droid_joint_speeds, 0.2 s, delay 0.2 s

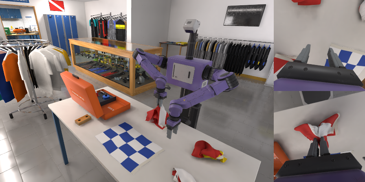R joints 113 22 60 116 -57 -74 107, 383 -30 162, 0 0 -100, 1 100 0, 11. L joints 106 34 49 88 -54 -70 -27, 547 207 101, 0 0 -100, 100 -1 0, 60. Torso joints 825. Base. Camera 1297 604 776, -65 -64 -41, -71 71 2

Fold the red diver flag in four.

[0.14, 0.23, 0.18, -0.06, 0.34, -0.37, -0.45, 0.94, -0.01, 0.00, 0.00, 0.00, 0.00, 0.00, 0.00, 0.37, 0.002, 0.000, 0.000, 0.00]
